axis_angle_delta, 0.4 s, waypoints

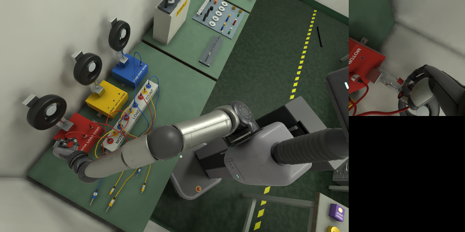R 616 -408 196, -25 -87 -42, 96 -28 1, 1, tips 15 30 90, 15 49 91, 6 37 53, -9 36 47. Base. Camera 428 -128 891, -31 -24 -92, -86 48 17

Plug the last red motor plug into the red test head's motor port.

position: -0.1 0.0 -6.7; rotation: -0.69 0.72 0.03 6.5; thumb: 0.1 0.8 -0.4; index: 0.2 -0.8 -0.3; middle: 0.0 0.0 0.0; ring: 0.0 0.0 0.0
base: 0.0 0.0 0.0
